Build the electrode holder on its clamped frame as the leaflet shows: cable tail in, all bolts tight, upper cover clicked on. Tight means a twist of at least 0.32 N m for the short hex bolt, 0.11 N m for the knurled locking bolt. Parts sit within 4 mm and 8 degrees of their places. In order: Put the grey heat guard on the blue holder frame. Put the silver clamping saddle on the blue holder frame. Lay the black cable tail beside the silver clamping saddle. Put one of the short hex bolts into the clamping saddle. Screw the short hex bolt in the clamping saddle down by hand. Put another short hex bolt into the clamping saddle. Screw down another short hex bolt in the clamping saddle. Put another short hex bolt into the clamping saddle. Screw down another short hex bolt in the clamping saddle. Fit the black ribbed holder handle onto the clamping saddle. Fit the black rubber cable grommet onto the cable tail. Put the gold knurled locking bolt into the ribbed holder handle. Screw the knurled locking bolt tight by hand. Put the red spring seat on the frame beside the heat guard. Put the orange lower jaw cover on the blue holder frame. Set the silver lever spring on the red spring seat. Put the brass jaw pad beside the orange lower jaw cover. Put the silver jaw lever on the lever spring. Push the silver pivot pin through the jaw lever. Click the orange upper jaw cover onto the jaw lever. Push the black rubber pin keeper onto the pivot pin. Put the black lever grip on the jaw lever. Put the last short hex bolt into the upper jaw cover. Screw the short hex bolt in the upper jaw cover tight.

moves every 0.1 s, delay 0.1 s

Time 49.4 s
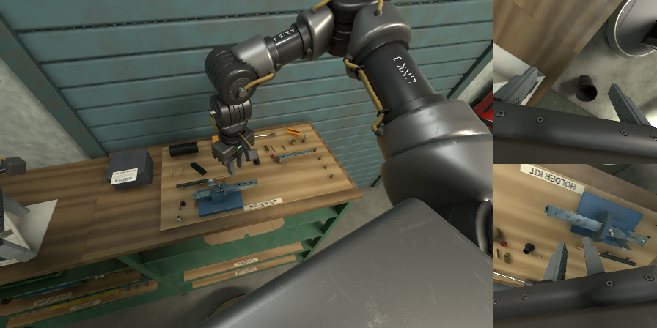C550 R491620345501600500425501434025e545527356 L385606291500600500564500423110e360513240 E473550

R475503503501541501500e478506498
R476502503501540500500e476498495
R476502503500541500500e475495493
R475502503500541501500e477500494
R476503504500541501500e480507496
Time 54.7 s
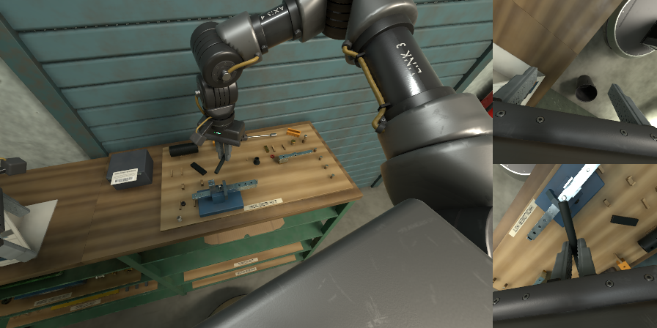C550 R486612350499600500403499525010e541518352 L385606291500600500564500423110e360513240 E473550

R538500500500462500500
R538500500500461499500e533493498
R537500500500462499500e532493497
R537500500501462499500e533496497
R538499500500461500500e536498496
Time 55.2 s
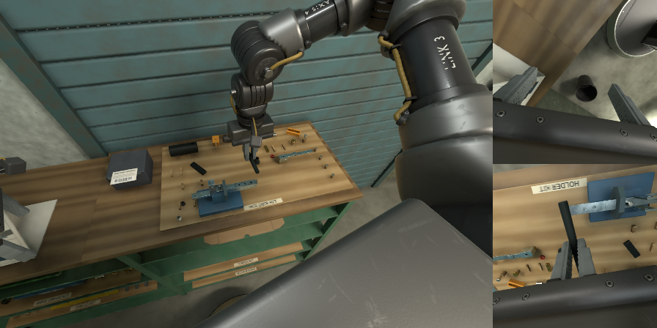C550 R504612350500600500408500461010e558515352 L385606291500600500564500423110e360513240 E473550

R538499500500461500500e537499495
R538500500500461500500e540509497
R537500500500461500500e541513497
R538500500500461499500e539510494
R538500501501461499500e537504490
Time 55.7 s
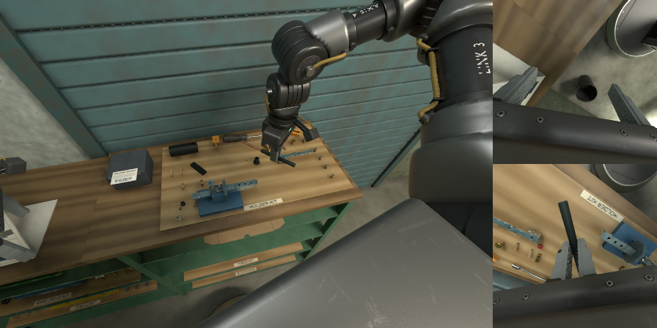C550 R525612350499600500459500409010e581518349 L385606291500600500564500423110e360513240 E473550

R537500500501462499500
R536504500500462500500
R533519500500466500500
R527537500500472499500
R516549500500483499500e508538508
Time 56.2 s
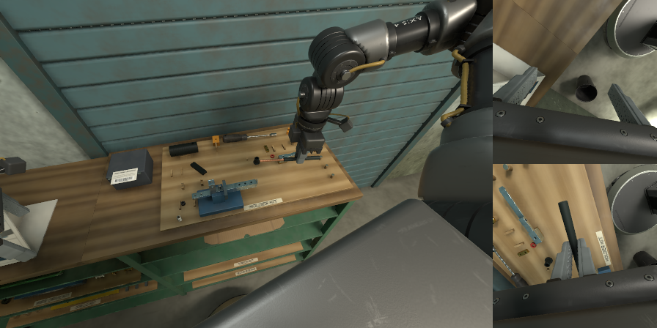C550 R541617350499600500513501401010e596522345 L385606291500600500564500423110e360513240 E473550

R505550500
R494537499
R488519497e488516509
R489506497
hold
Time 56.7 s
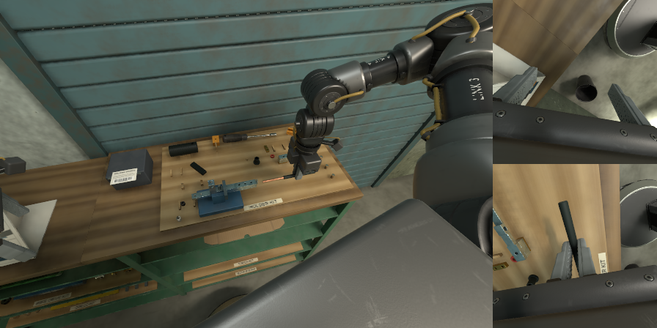C550 R541635349500600500523500403010e595536349 L385606291500600500564500423110e360512239 E473550

hold
hold
R496500499500500499500
R493499498500499498500
R493499499
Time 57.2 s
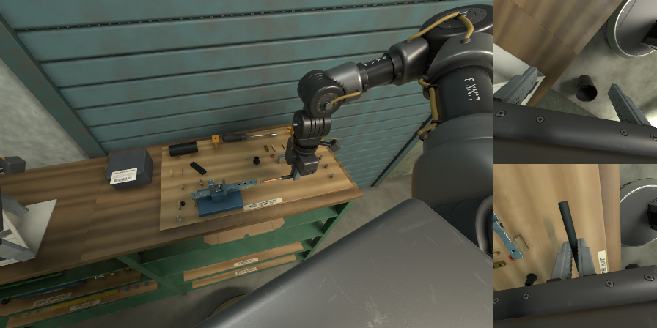C550 R539635349501600500523500403010e593537350 L385605291500600500564500423110e360512239 E473550

hold
hold
hold
hold
hold
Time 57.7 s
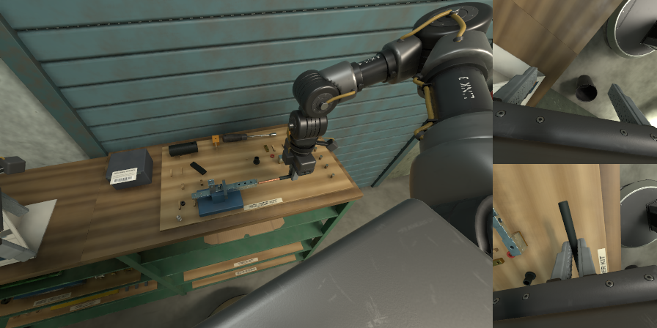C550 R538635349502600500524500403010e590537351 L385605291500600500564500423110e360512240 E473550

R499499499
R499499499
R498499499
R497500499
R497500499
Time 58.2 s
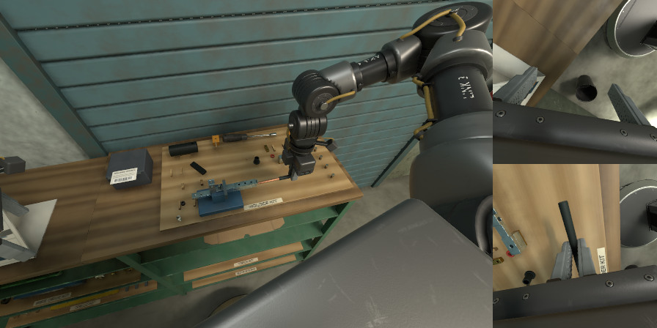C550 R538634348502600500524500403010e590536352 L385605291500600500564500423110e360512240 E473550

R497499499
R497498499
R496499499
R495500499
R495500499
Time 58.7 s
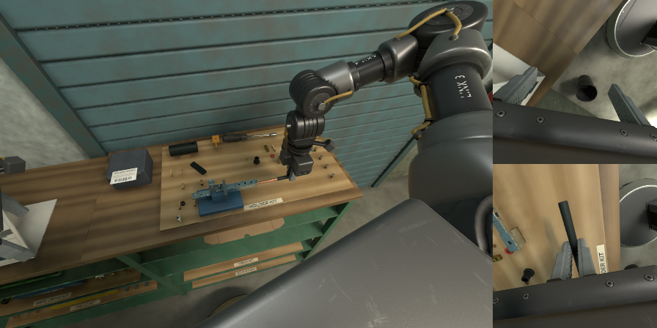C550 R536634348502600500524500403010e588536352 L385605291500600500564500423110e360512240 E473550

R500500500
hold
hold
hold
hold
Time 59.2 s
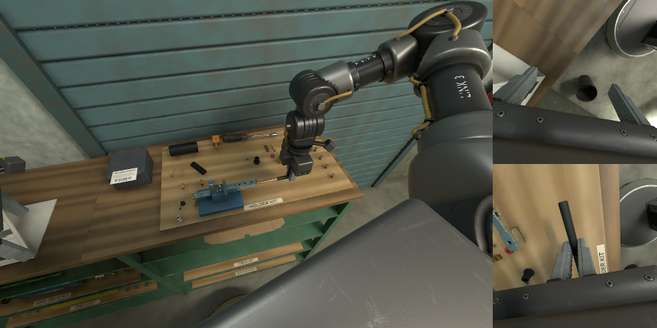C550 R536634348502600500524500403010e588536352 L385605291500600500564500423110e360512240 E473550

hold
hold
R499499500
R498499499
R496500499
R496500499
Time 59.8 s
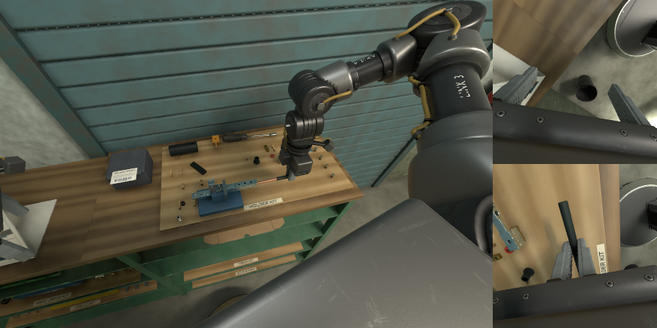C550 R535634348502600500524500403010e588536352 L385605291500600500564500423110e360512240 E473550

hold
hold
hold
R492500497
R483500495
R475500494
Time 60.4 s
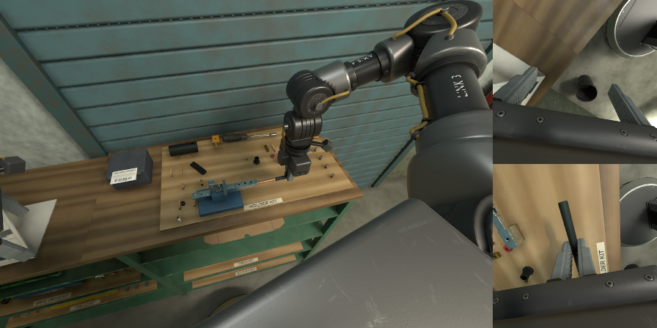C550 R533634347501600500524500403010e583536354 L385605291500600500564500423110e360512240 E473550

R473500494
R475500494
R481500495
R489500497
R495500498
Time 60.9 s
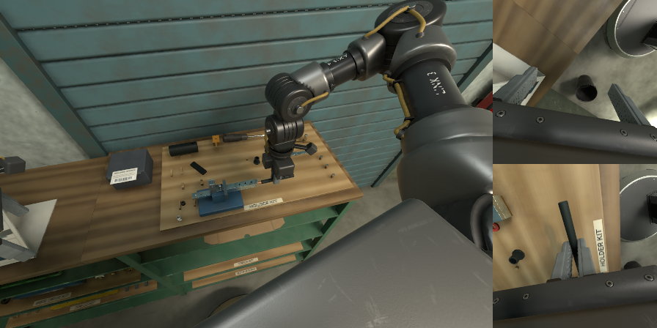C550 R522634345502600500524500403010e573536356 L385605291500600500564500423110e360512240 E473550

hold
R500500500
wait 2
R500500500
R499500500
R498500500
